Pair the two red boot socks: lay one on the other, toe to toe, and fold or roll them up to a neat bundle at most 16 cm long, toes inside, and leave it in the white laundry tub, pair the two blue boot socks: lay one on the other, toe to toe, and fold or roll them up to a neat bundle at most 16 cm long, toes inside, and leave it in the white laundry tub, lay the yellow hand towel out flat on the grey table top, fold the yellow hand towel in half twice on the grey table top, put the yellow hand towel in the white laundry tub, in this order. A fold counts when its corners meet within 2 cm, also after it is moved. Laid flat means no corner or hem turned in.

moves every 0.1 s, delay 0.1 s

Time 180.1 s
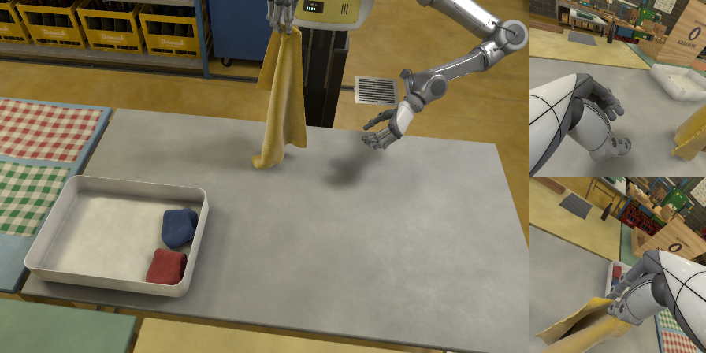C552 R516641482500600500460500408000t517540634i526555636m502555637r488551631e439596527 L583723470424564511514500599038t514476634i524422635m507422635r489421631e698685540

Rt505536482
Rt505536482
Rt505536482
Rt505536482
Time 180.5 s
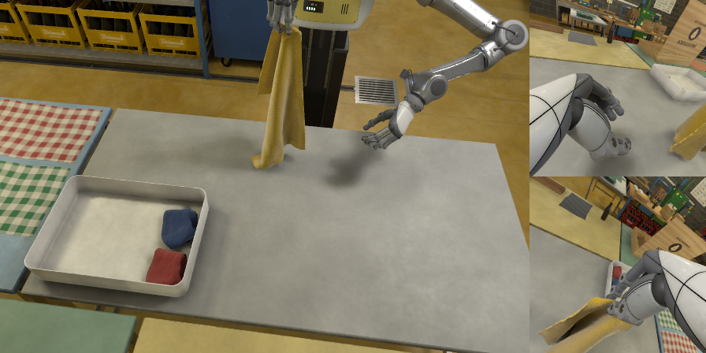C552 R516641482500600500460500408000t517540634i526555636m502555637r488551631e439596527 L583723470424564511514500599038t514476634i524422635m507422635r489421631e698685540

Rt505536482
Rt505536482
Rt505536482
Rt505536482
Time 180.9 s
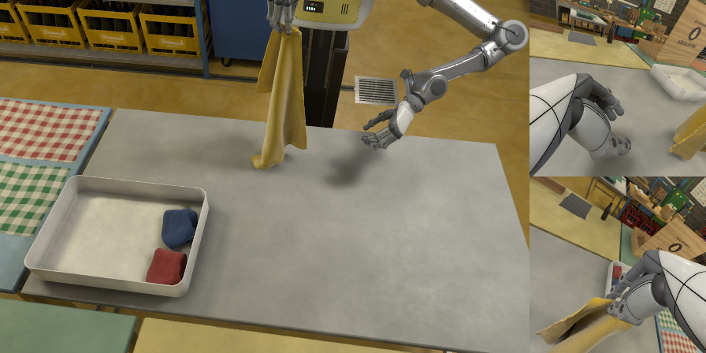C552 R516641482500600500460500408000t517540634i526555636m502555637r488551631e439596527 L583723470424564511514500599038t514476634i524422635m507422635r489421631e698685540

Rt505536482
Rt505536482
Rt505536482
Rt505536482
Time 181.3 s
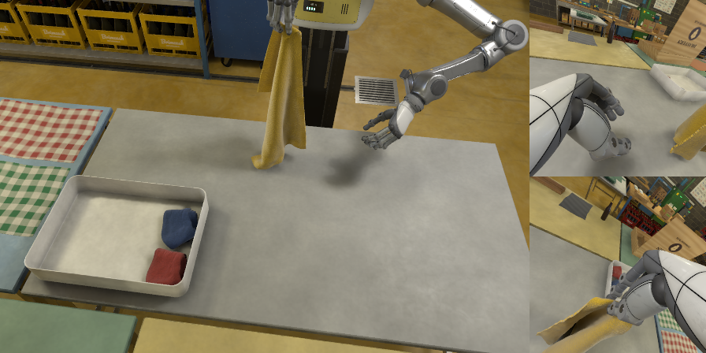C552 R516641482500600500460500408000t517540634i526555636m502555637r488551631e439596527 L583723470424564511514500599038t514476634i524422635m507422635r489421631e698685540

Rt505536482
Rt505536482
Rt505536482 L492503503500502502500
Rt505536482 L481511507501506505500
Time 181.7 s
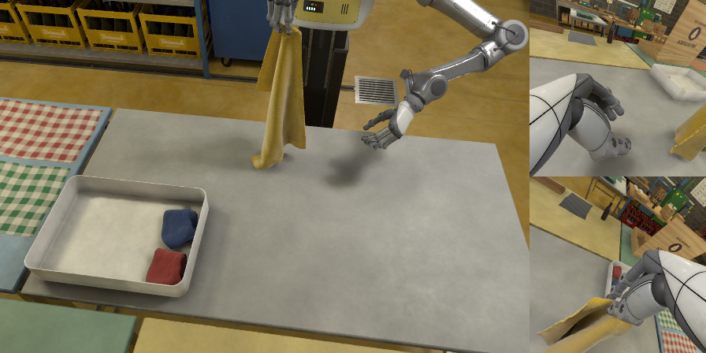C552 R516641482500600500460500408000t517540634i526555636m502555637r488551631e439596527 L583723470424564511515500599038t514476634i524422635m507422635r489421631e698685540

Rt505536482 L470518511502510507500
Rt505536482 L462523514503512508500
Rt505536482 L459525515504513509500
Rt505536482 L458526515504513510500
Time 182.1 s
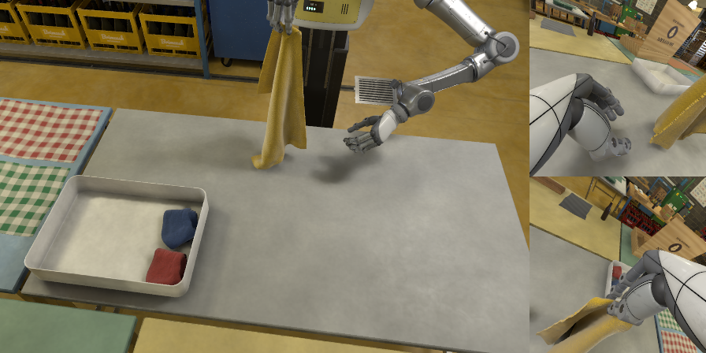C552 R516641482500600500460500408000t517540634i526555636m502555637r488551631e439596527 L569732475420555525529499596038t514476634i524422635m507422635r489421631e692691534

Rt505536482 L461524514503512509500
Rt505536482 L467520512502510508500
Rt505536482 L478513509501507505500
Rt505536482 L490505505
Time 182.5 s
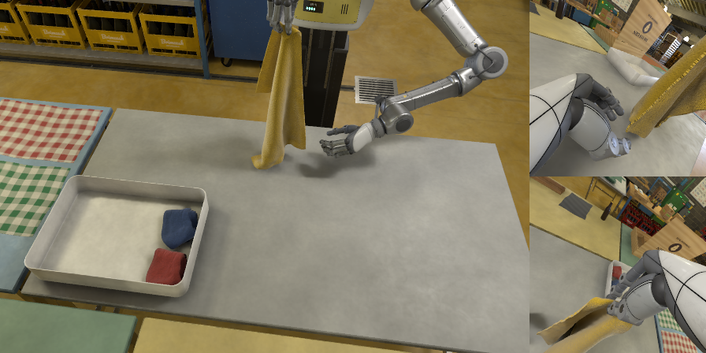C552 R516641482500600500460500408000t517540634i526555636m502555637r488551631e439596527 L553741480419543541545500589038t514476634i524422635m507422635r489421631e681697522

Rt505536482 L497500502500501500500
Rt505536482
Rt505536482 L500499501
Rt505536482
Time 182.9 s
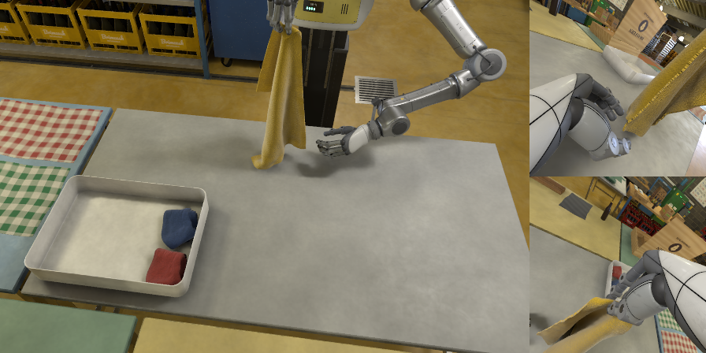C552 R516641482500600500460500408000t517540634i526555636m502555637r488551631e439596527 L553742481420543542546500589038t514476634i524422635m507422635r489421631e680697521

Rt505536482
Rt505536482
Rt505536482
Rt505536482
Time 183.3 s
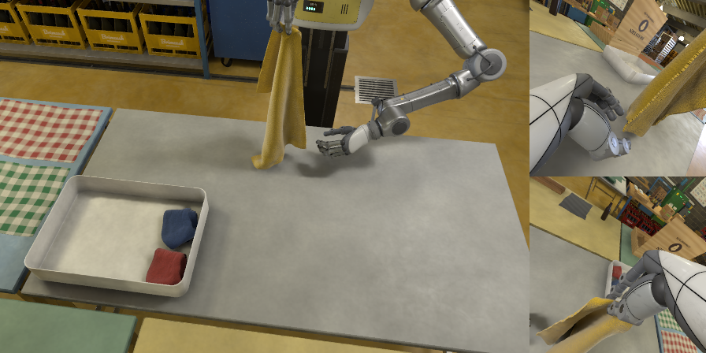C552 R516641482500600500460500408000t517540634i526555636m502555637r488551631e439596527 L553742481420543542546500589038t514476634i524422635m507422635r489421631e680697521

Rt505536482
Rt505536482
Rt505536482
Rt505536482 L496500501
Rt505536482 L488503500
Rt505536482 L480506499
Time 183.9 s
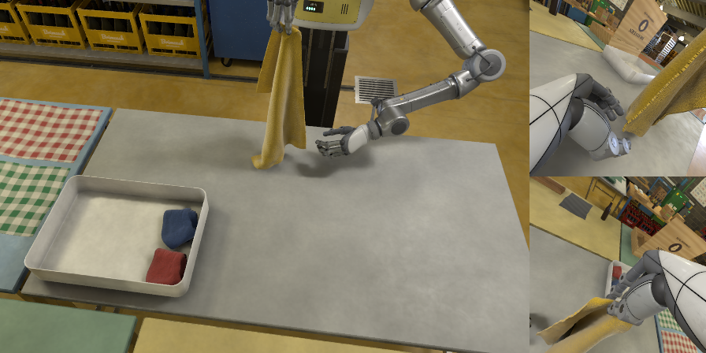C552 R516641482500600500460500408000t517540634i526555636m502555637r488551631e439596527 L551742481420543542546500589038t514476634i524422635m507422635r489421631e678698520

Rt505536482 L473509499
Rt505536482 L470510503500500500500
Rt505536482 L472511508
Rt505536482 L477510511
